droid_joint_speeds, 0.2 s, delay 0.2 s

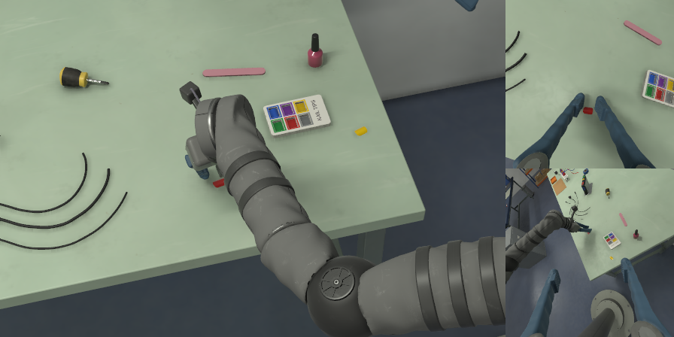R joints 79 51 -49 141 -129 101 37, 420 -93 357, 47 49 -73, 41 -86 -31, 124. L joints 67 31 -75 71 90 -70 -160, 713 164 34, 35 -26 -90, -60 -80 0, 23. Camera 163 835 1177, 34 -49 -80, -86 -51 -6

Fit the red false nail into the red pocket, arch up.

[0.00, 0.00, 0.00, 0.00, 0.00, 0.00, 0.00, 0.00, 0.19, -0.42, -0.18, -0.65, 0.44, -0.81, 0.13, 0.82]
